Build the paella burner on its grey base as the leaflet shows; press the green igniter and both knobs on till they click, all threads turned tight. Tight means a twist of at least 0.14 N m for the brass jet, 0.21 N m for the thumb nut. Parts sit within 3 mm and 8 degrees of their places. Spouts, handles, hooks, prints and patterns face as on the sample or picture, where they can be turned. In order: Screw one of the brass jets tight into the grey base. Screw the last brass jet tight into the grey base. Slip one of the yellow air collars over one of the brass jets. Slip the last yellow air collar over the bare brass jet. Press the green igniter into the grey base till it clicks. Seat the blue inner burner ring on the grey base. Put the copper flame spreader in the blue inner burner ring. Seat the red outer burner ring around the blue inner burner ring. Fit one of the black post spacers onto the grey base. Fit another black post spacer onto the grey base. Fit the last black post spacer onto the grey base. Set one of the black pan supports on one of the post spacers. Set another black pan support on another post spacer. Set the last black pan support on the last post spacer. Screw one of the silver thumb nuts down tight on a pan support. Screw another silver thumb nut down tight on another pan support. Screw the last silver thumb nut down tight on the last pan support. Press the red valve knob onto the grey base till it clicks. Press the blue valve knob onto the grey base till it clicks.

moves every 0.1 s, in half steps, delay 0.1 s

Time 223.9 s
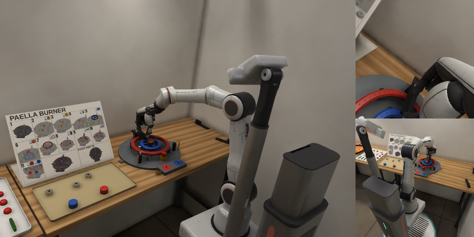C523 R475667589499600501430498571024t521535677i522597678m509564589r486561580l469559573e571581494

R502498500t501512497i501487497
Rt500499500i500499500
R502496500i500501500
Rt500499500i500502500
Rt500499500i500502500
Rt500498500i500502500
Rt500494500i500506500m500498506r500500504l500499502
Rt500495500i500505500m500499508r500498505l501497508
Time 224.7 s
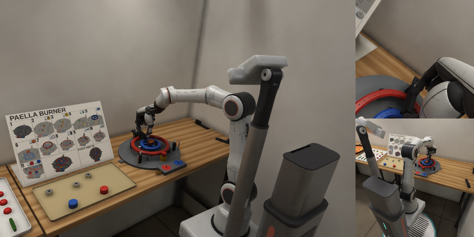C523 R475667589498600501430498571029t521532677i522601678m509564591r486561580l469559573e571581494

Rt500497500m500500508r500497510l500499506
Rm500500509l501499503
Rm500499507r500500505l501500502
R502492498i499500500m500499506r500500503l501500502
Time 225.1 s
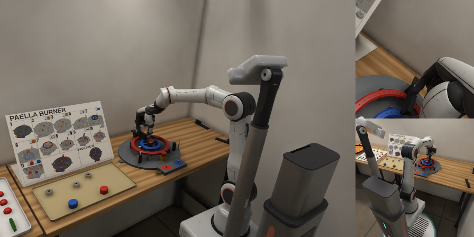C523 R475667589498600501430498571034t521529677i522605678m509563601r486558590l469557579e571581494

R502486498r500500503l500500502
R502476500l500500502
R502470500r500499502l500500502
R502472500l501500502
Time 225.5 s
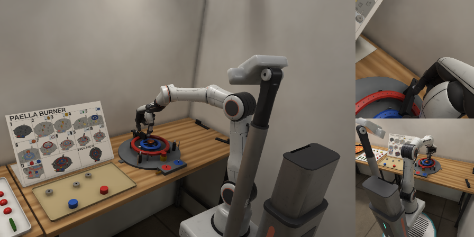C523 R475662589498600501430498571034t521529677i521605678m509562605r486557593l469557582e571581493

R502480500
Rl501499501
Rl500499501
hold
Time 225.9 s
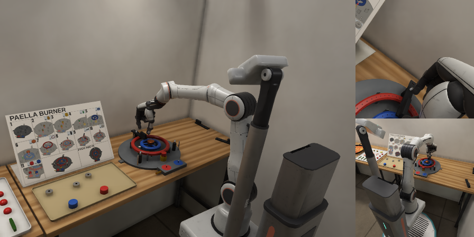C523 R475660589498600501430498571034t521529677i521605678m509562605r486557594l469556584e571580493

hold
Rt500499500i500502500m500500501l501500501
Rt500490502i501513502m499501514
Rt500474502i505527502m498513544
Rt500463499i510535499m497552566
Rt500467496i506526497m500583554
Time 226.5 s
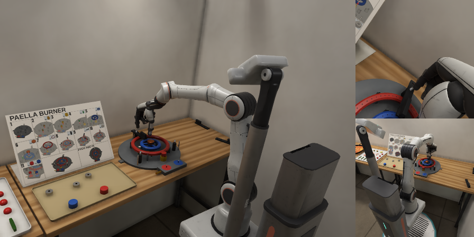C523 R475660589498600501430498571079t521504679i526632680m507576652r486557594l470556585e571581493

Ri507517497m502563526
Rm503536503
Rm502514500
Rt500499500
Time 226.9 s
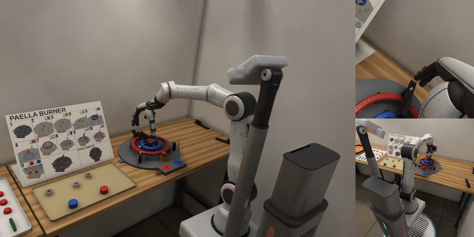C523 R475660589498600501430498571136t521485675i533649677m509643678r486557594l470556585e571581493

Rm500504500
R504494500t500511502i500492501m500494500
R506486499t500517502i500487501m500488500
R516480503500504502500t500516501i501486501m500488500
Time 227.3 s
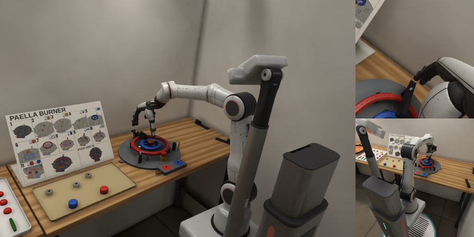C523 R476659590498600501430498571126t521494677i533640678m509643678r486557594l470556585e572580492

R537486509502510502500t500511500i501488500m500489500
R564496516502518502500t500511500i500488500m500488500
R584498522502524502500t500514500i500489500m500488500
R599498525502526502500t500513500i500488500m500488500
